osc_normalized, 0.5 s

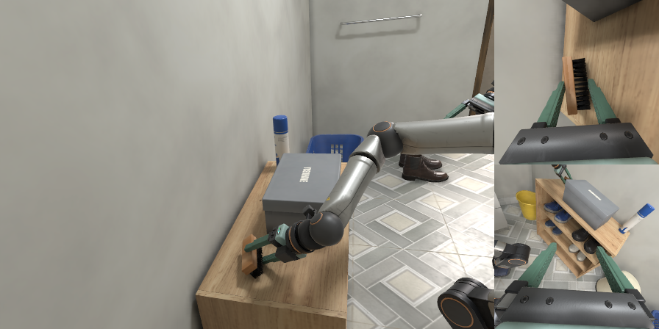R 377 -30 183, 22 84 -50, 96 -9 28, 80. L 396 686 39, 72 35 -60, -33 -58 -74, 45. Camera -194 968 586, 82 -39 -42, -47 -87 -11

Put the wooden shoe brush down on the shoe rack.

[0.000, 0.000, 0.000, 0.000, 0.000, 0.000, -1.00, -0.009, -0.019, -0.002, 0.000, 0.000, 0.000, -0.41]
